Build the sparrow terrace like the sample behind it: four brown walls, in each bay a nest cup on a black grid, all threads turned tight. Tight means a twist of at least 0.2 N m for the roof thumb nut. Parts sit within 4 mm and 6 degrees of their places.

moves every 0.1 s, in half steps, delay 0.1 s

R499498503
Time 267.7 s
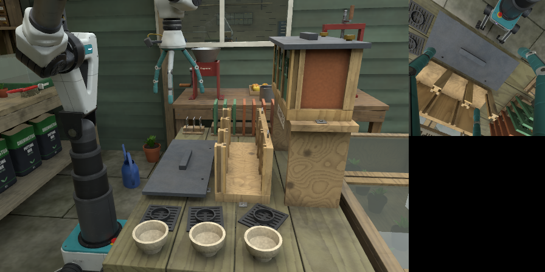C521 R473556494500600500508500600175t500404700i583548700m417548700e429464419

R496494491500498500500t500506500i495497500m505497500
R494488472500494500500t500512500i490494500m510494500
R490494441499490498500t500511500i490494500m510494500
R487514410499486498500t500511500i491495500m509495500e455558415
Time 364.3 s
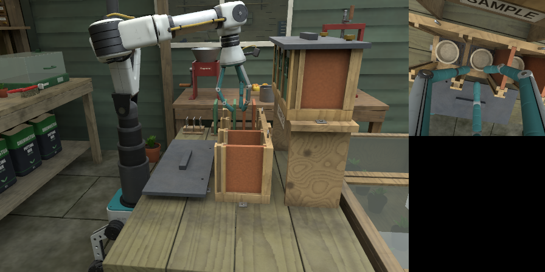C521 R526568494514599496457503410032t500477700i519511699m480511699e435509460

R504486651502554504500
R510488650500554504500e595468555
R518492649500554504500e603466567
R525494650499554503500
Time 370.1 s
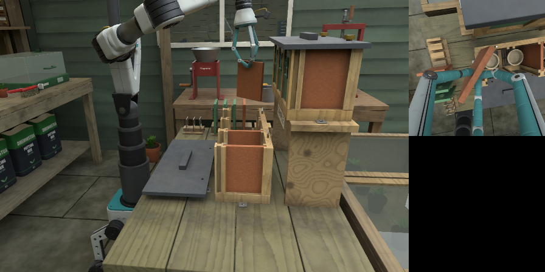C521 R540540536513599492432503427006t500486698i504506696m496506697e468490486

R467480399497450497500e425518432
R467484399496450495500
R467490397496450495500
R467494397495448493500
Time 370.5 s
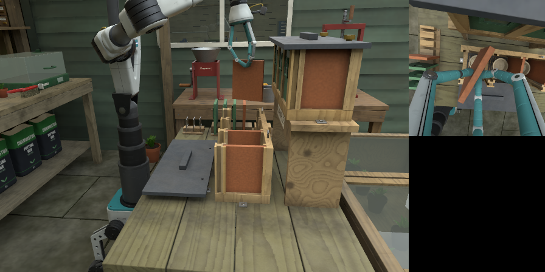C521 R536537519517598494454502411006t500486698i504506696m496506697e457492475

R468506400493448494500
R471520408493450494500
R478536433494462496500
R485544461497474497500
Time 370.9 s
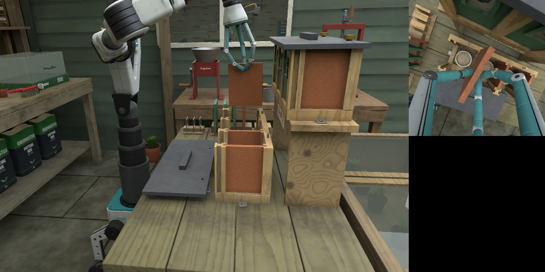C521 R531539504522598497480501402006t500487698i504506696m496506697e445498466

R493536483497486499500
R497520497
hold
hold
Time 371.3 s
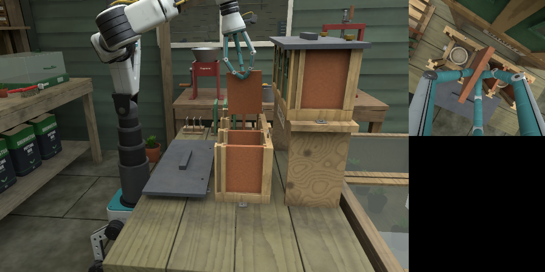C521 R530544500523597497489500401006t500487698i504506696m496506697e440502463

hold
R497506503504500498500
R495514504505498496500
R495518504505498496500
R494518502
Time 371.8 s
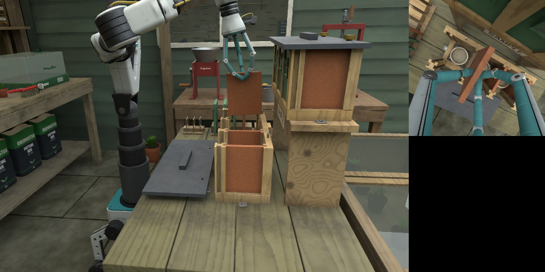C521 R530545500523597498489501401006t500487698i504506696m496506697e439503462

R497514503
R497512503
R495508504501500502500
R494506502502500504500
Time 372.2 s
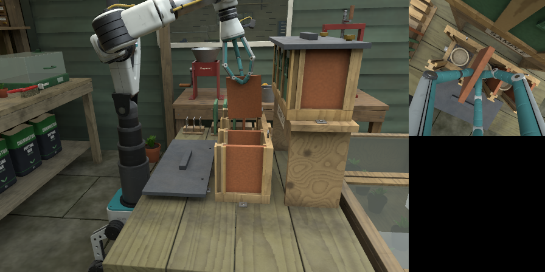C521 R530548500524597500490502401006t500487698i504506696m496506697e437504461

R496504502502500506500
R499504503501500506500
R501504502
R502502504500500504500
